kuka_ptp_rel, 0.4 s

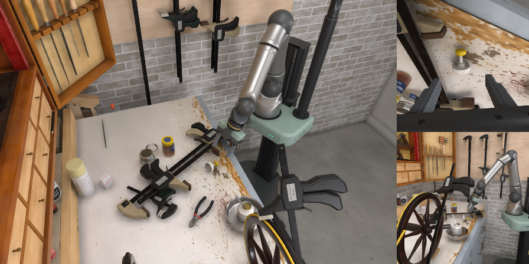R joints -25 11 -9 126 -29 26 39, 496 84 115, 39 -13 -91, -1 99 -15, 70. Torso joints 538. Base. Camera 1146 624 1012, -50 -53 -69, -72 69 0

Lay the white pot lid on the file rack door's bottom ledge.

PTP_REL {A1 -0.80, A2 9.50, A3 -3.45, A4 -2.53, A5 -3.03, A6 -5.99, A7 6.53}
GRIP(61.3)
